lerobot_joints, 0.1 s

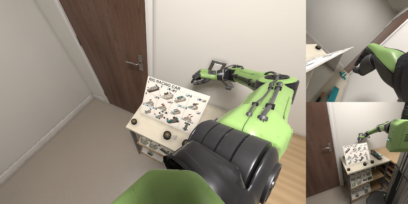R joints -30 81 50 70 58, 383 -599 271, 50 20 -85, 66 55 51, 0, tips 15 37 124, 16 57 125, 6 44 74, -10 40 66. Torso joints 827. Base. Head -38 52. Camera 109 -47 775, 49 -38 -79, -61 -79 0
{"j1.pos": -29.8, "j2.pos": 81.2, "j3.pos": 50.1, "j4.pos": 69.7, "j5.pos": 58.2, "grip.pos": 0, "thumb_x.pos": 15.4, "thumb_y.pos": 36.8, "thumb_z.pos": 124.1, "index_x.pos": 16.2, "index_y.pos": 57.3, "index_z.pos": 125.3, "middle_x.pos": 6.3, "middle_y.pos": 43.8, "middle_z.pos": 74.4, "ring_x.pos": -9.8, "ring_y.pos": 40.3, "ring_z.pos": 65.9, "t1.pos": 827.0, "forward.pos": 0.0, "left.pos": 0.0, "turn_left.pos": 0.0, "pan.pos": -37.9, "tilt.pos": 52.1}

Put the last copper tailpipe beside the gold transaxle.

{"j1.pos": -29.7, "j2.pos": 81.5, "j3.pos": 49.8, "j4.pos": 70.3, "j5.pos": 58.6, "grip.pos": 0, "thumb_x.pos": 15.5, "thumb_y.pos": 36.7, "thumb_z.pos": 124.1, "index_x.pos": 16.3, "index_y.pos": 57.6, "index_z.pos": 125.0, "middle_x.pos": 6.3, "middle_y.pos": 43.8, "middle_z.pos": 74.4, "ring_x.pos": -9.9, "ring_y.pos": 40.3, "ring_z.pos": 66.0, "t1.pos": 799.2, "forward.pos": 0.0, "left.pos": 0.0, "turn_left.pos": 0.0, "pan.pos": -37.9, "tilt.pos": 52.1}
